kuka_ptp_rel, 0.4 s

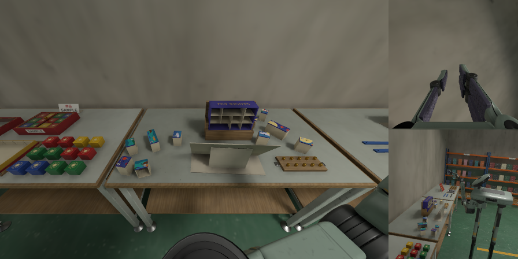R joints 64 78 -9 91 82 -54 106, 702 -340 635, 88 21 42, -26 -53 81, 26. Torso joints 618. Base. Head 11 39. Camera 240 17 558, 76 15 -63, 20 -98 0

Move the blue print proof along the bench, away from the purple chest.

PTP_REL {A1 5.47, A2 3.81, A3 -9.31, A4 4.94, A5 4.76, A6 -22.52, A7 6.59}
SET_torso({t1 3.0})
